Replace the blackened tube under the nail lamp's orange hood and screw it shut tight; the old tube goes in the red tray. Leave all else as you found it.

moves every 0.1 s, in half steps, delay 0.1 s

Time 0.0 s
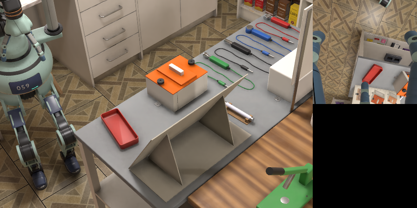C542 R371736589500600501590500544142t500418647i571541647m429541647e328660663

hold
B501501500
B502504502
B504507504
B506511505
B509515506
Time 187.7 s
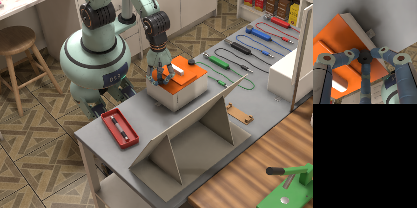C542 R491778590500600500420500560023t500480646i518510647m486511645e449667649

R502498499500512500500t500495500i503502500m495502500
R500498500501454502500
R500500500501410502500t500498500
R500500500500392500500i501501500m498501500
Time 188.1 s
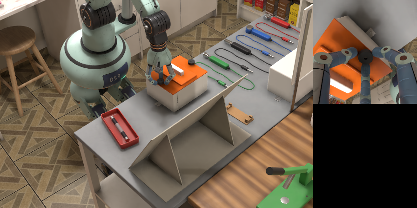C542 R491778590500600500407500537032t500475646i521512647m482512645e449667649

R500500500500390500500t500499500i501501500m497500501
R500500500500390500500i501501500m497500501
R500500500500390500500m497500501
R500500500498388501500t500499501i501500500
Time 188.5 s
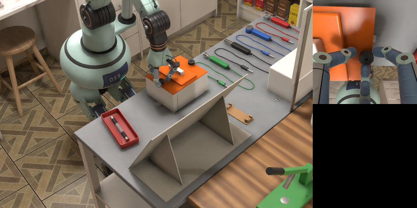C542 R491778590500600500410500457035t500475646i522513647m479513646e449667649

R500500500498388501500m498501501
R500500500501388502500
R500500500501390502500
R500500500500390500500
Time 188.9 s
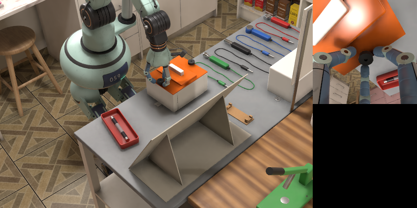C542 R491778590500600500461500408037t500474647i523513647m477513647e449667649

R500500500500390500500
R500500500498390501500
R500500500498390501500
R500500500501388502500
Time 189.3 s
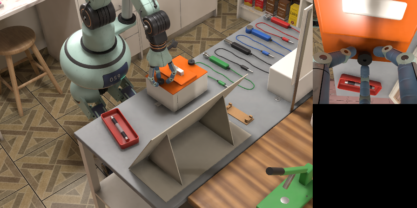C542 R491778590500600500542499409037t500474647i523513647m477513647e449667649

R500500500501390502500
R500500500500390500500
R500500500498388501500
R500500500498388501500
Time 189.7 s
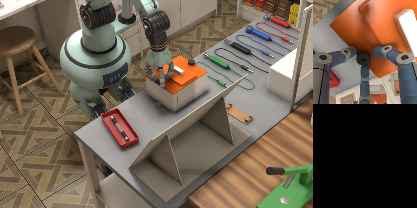C542 R491778590501600500595500469037t500474647i523513647m477513647e449667649

R500500500499388503500
R500500500501388502500
R500500500500388500500
R500500500500388500500
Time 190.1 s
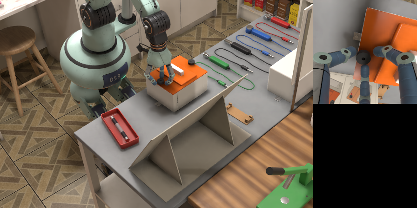C542 R491778590500600500580500560037t500474647i523513647m477513647e449667649

R500500500498390501500
R500500500498390501500
R500500500499390503500t500506500i495497500m505497500
R500500500499390503500
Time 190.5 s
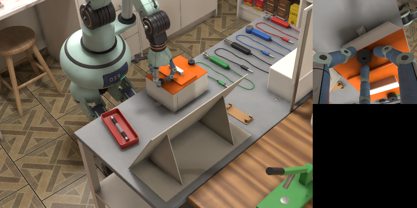C542 R491778590500600500521500598037t500474647i523513647m477513647e449667649

R500500500500396500500t500506500i495497500m505497500
R498500501500434500500t500502499i498499499m501499499
R500500500500476500500t500507497i492494496m508495496
Rt500513493i485490491m515492492
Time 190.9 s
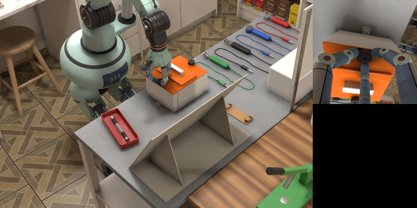C542 R491778590500600500462500592026t500479647i518511647m482510646e449667649

Rt500517491i481487488m518490489
R501500502500508500500t500519490i477485485m519489488
R501498502500542500500t500520489i476484484m520487486
R500498500500578500500t500522488i474483482m522485485
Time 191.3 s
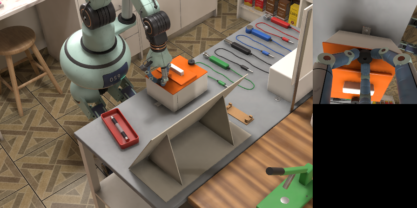C542 R491778590500600500467500595021t500481646i517510646m487509644e449667649

R500498500499594498500i474485483m520485486
R498498501499598498500t500524487i471483480m522484483
R498498501502600499500t500527484i469482476m525482479
R499498503502600499500t500530482i467480473m529481476
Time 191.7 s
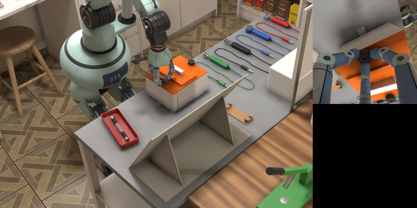C542 R491778590500600500536500593020t500481646i516509645m487509644e449667649

R499498503502600499500
R499498503502600499500m529480476
R499498503500600500500
R499498503500598500500
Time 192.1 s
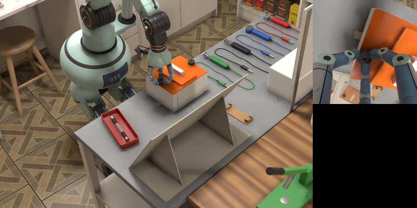C542 R491778590500600500590500544019t500481646i515509645m487509644e449667649

R500498504501596497500
R500498504501598497500
R500498504502600499500i469479474m529480475
R500498504502600499500
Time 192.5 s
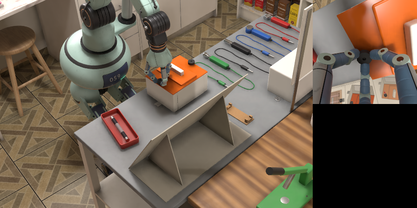C542 R491778589500600500593500463019t500481646i514510645m486508645e449667649

R501498506502598499500
R501498506502596499500
R501498506499584498500
R501498506499570498500
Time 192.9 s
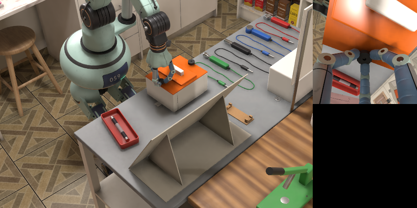C542 R490778589500600500554500416019t500481646i514510645m486509645e449667649

R503498505502564499500t500529482i470478474m530479474
R503498505502562499500
R503498505499562498500
R503498505499560498500
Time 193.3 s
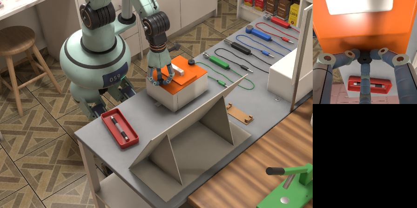C542 R490778590500600500509500400019t500482646i515510645m486509644e449667649

R505498504502562499500
R505498504502564499500
R505498504499562498500m528476474
R505498504499558498500
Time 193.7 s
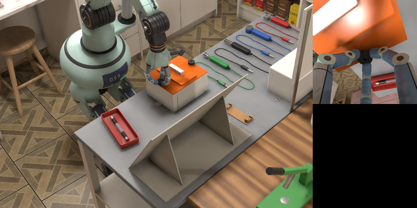C542 R490778590500600500463500407020t500482645i517508646m489512644e449667649

R507498503500544500500i466482473m525473474
R508496502500530500500
R508496502500524500500i464484473m523471475
R508498502499522498500
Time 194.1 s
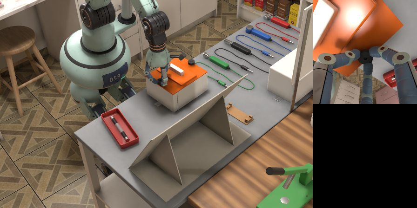C542 R490778590499600500437500422020t500482645i519506646m490513644e449667649

R501500502500496500500i464485473m522470474
hold
R503500501
Rt501527483i464485473m522470474
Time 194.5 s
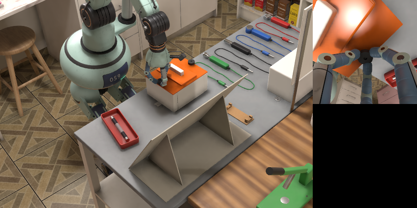C542 R490779590499600500437500422020t500482645i518507646m490511644e449667649

hold
R500500500
Rt501528483i463486474m522469474
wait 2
Rt501524486i467488478m523474476
Rt500511495i485495493m510490493
Rt500499500i501500500m499500500
Rt500497500i502501500m497501500
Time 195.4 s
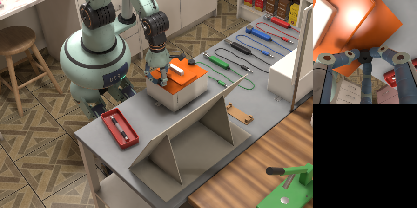C542 R490778590500600500437500422020t500481645i518507646m490511644e449667649

Rt500495500i503502500m496501500
Rt500494500i503504500m491501501
Rt500495501i503505500m489501502
Ri502504501
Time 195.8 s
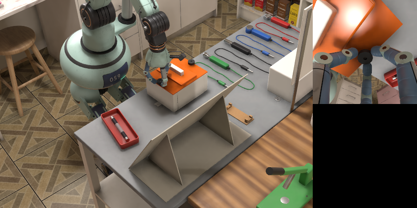C542 R490779590499600500437500422029t500476646i522509646m485513644e449667649

R500498500t500496501i503504501m493502502
R501482502t500484500i513509500m485507501
R501462502t500484500i513508500
R492438502m489506500
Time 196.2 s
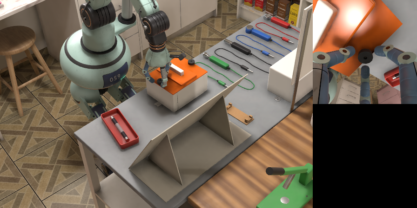C542 R490777590499600500437500422046t500469647i527515647m474516647e448667650

R482422504i505503500
R458424507m498501500
R433438513
R421456516
